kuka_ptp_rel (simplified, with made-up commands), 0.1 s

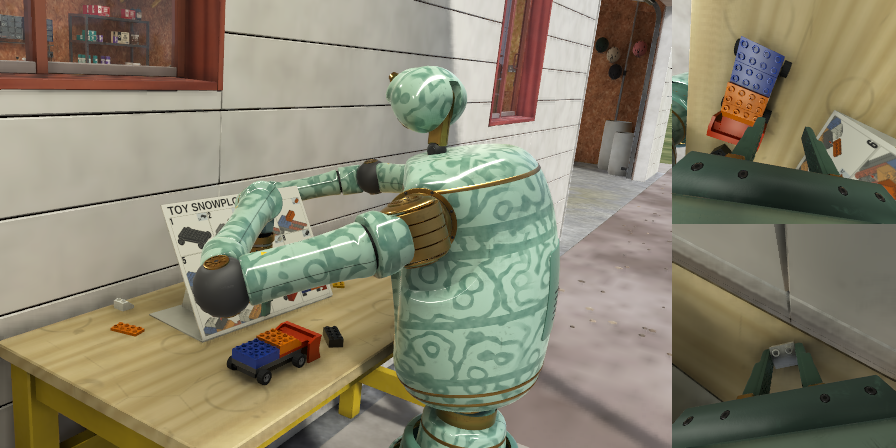R joints 95 43 -99 65 108 -64 14, 683 -321 19, 31 14 -94, 43 -90 1, 31. L joints 82 38 -70 123 127 -132 30, 430 139 105, 1 0 -100, 99 -16 1, 52. Torso joints 216. Base. Camera -70 1230 590, 29 -92 -25, -95 -32 8

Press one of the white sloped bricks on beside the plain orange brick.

R: GRIP(18.2)
